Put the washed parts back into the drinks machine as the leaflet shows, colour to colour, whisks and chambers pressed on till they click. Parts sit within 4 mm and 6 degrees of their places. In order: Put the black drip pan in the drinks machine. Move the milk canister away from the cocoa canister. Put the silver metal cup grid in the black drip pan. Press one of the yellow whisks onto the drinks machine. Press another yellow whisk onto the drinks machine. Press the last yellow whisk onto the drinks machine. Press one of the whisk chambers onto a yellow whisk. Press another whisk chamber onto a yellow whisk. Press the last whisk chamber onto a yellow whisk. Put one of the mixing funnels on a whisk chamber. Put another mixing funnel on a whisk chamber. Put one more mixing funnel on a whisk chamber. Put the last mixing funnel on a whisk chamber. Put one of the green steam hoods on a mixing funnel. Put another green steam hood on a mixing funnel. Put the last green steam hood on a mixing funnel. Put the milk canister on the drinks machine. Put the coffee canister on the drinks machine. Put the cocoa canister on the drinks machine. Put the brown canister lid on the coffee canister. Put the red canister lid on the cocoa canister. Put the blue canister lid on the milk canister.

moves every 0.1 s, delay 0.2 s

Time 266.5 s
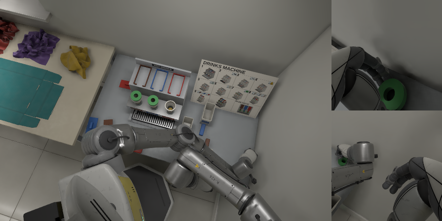C571 R538736253500600500597500475066t512509634i526592636m507592635r489543571e568645212 L616814281500600500427500432050t513484634i526417635m507418635r489456569e517740297

L495476502500503500500t501485498r500500497
L488475506500506500500t501485498r500499497
L475476514500509500500t501485498r500499497
L463478521500512500500t501485498r500499497e471502556
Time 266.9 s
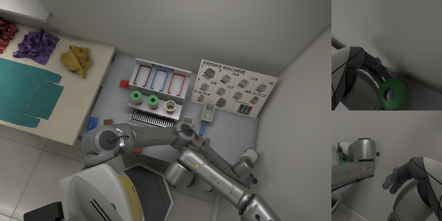C571 R538736253500600500597500475066t512509634i526592636m507592635r489543571e568645212 L615807282500600500425500434050t513484634i526417635m507418635r489456565e515739305

L456478526500514501500t501485498r500499497
L455478526499516501500t501485498
L455478525499517501500t501485498r500499498
R499500499 L456477525500517501500t501485498r500499499e462484553
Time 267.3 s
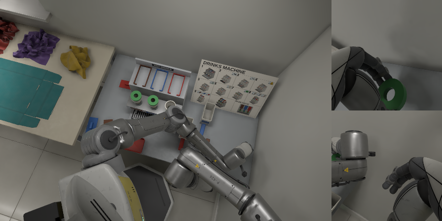C571 R538736253500600500597500475066t512509634i526592636m507592635r489543571e568645212 L603798289501600501416501446050t513484634i526417635m507418635r489455562e506740323

L456477525500518501500t501485498
L456477525500519501500t501485498
L457477524500519501500t501485498
L457478523500519501500t501485498
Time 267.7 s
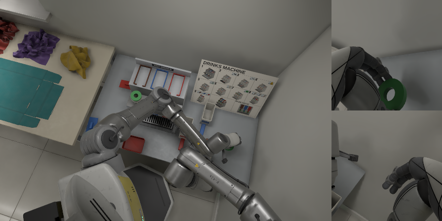C571 R538736253500600500597500475066t512509634i526592636m507592635r489543571e568645212 L583788301501600501404501471050t513484634i526417635m507418635r489453560e485732350

L458478523499519501500t500485498e460461538
L459478523499519502500t500485498
L459478523500519501500t500485498m499508498
L459478522500519501500t500485498
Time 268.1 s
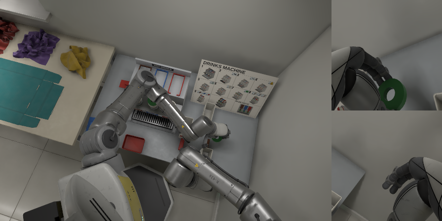C571 R538736253500600500597500475066t512509634i526592636m507592635r489543571e568645211 L566779311501600500400501498050t513484634i526417635m507418635r489453560e467718366

L459477523499519501500t500485498
L458476523499519501500t500485498
L457476524499519501500t500485498
L457476524500519501500t500485498
